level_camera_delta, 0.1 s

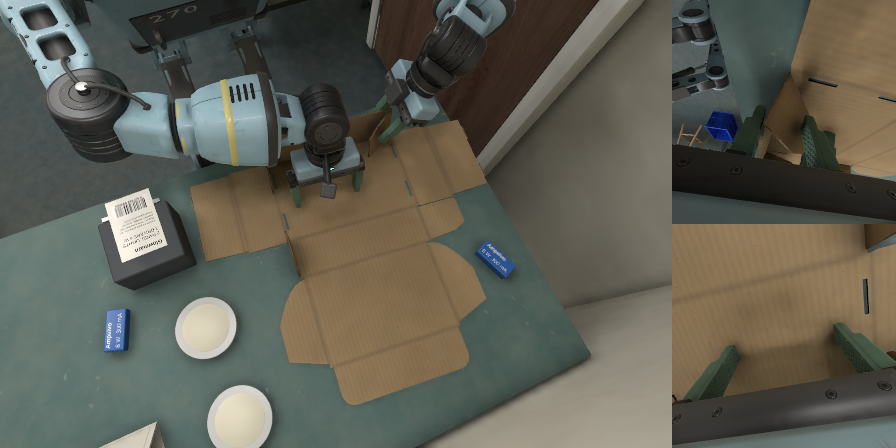R 17 722 317, 5 98 -17, -95 0 -30, 109. L 121 686 447, -45 88 -14, 31 0 -95, 42. Base. Camera 738, 4 94 33, 100 -5 0

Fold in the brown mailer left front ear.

R499515500501500499500 L485501494501500501470 B500500500
